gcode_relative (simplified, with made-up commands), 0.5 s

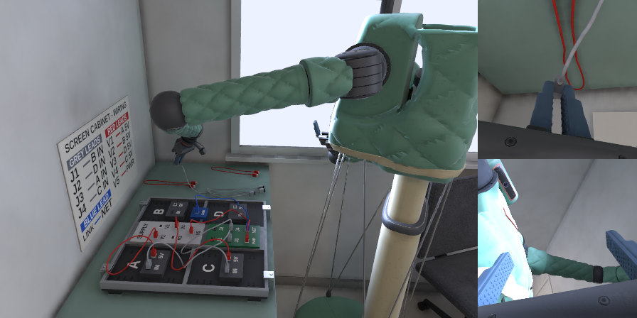R 244 -189 1178, 20 47 86, 98 -15 -14, 110. L 846 126 984, 49 -2 -87, 4 100 0, 11. Base. Camera -108 1272 1664, 44 -80 -41, -88 -48 1

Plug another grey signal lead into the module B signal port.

T1 G91 G1 X0.1 Y-0.4 Z-0.1
T2 G91 G1 X61.0 Y-24.1 Z-39.1 A0.0 B-2.0 C-2.2 S0.0
